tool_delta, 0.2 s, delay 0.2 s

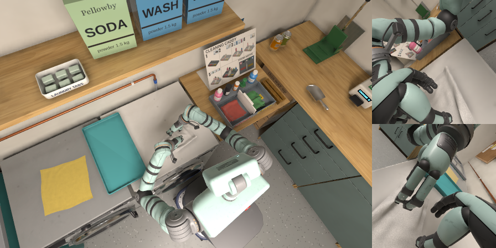R -15 1145 425, -7 100 -1, -89 -7 -45, 50, tips 13 8 104, 18 70 105, 3 70 105. L 1 1146 348, 3 100 6, -62 6 -78, 50, tips 13 -8 104, 18 -70 105, 4 -71 105. Base. Camera 1234, 4 92 39, 100 -4 0

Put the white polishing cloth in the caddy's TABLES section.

R492520502504503475501t500499500i500500500m500500500 L501482502496503524501t500500500i500500500m500500500 B500500500
